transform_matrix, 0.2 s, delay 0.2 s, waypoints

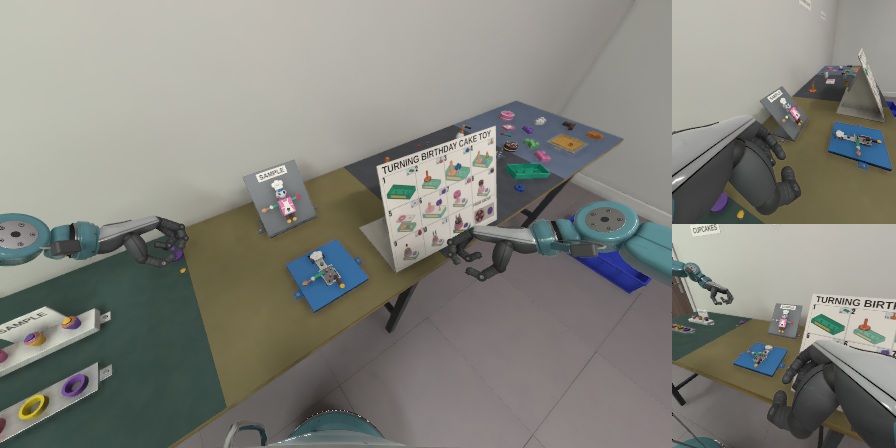R 400 -250 173, -37 53 -77, 82 57 0, 5, tips 18 32 106, 18 61 108, 6 43 74. L 441 333 172, -10 -57 -82, -98 18 0, 6, tips 18 -32 106, 18 -62 108, 7 -43 74. Base. Head 0 48. Camera 139 1 604, 67 0 -74, 0 -100 0
right matrix: -0.437 0.820 -0.370 0.400 0.629 0.573 0.526 -0.250 0.643 -0.002 -0.766 0.173; gripper: 0.005; thumb: 0.018 0.032 0.106; index: 0.018 0.061 0.108; middle: 0.006 0.043 0.074
left matrix: -0.146 -0.984 -0.101 0.441 -0.805 0.178 -0.566 0.333 0.575 -0.002 -0.818 0.172; gripper: 0.006; thumb: 0.018 -0.032 0.106; index: 0.018 -0.062 0.108; middle: 0.007 -0.043 0.074
base: 0.000 0.000 0.000
head: 0.000 0.838

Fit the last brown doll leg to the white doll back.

right matrix: -0.437 0.820 -0.371 0.401 0.628 0.573 0.527 -0.250 0.644 -0.002 -0.765 0.173; index: 0.018 0.061 0.107
left matrix: -0.146 -0.984 -0.102 0.441 -0.806 0.178 -0.565 0.331 0.574 -0.001 -0.819 0.171; middle: 0.007 -0.044 0.074
base: 0.054 -0.065 -0.020
head: 0.001 0.838
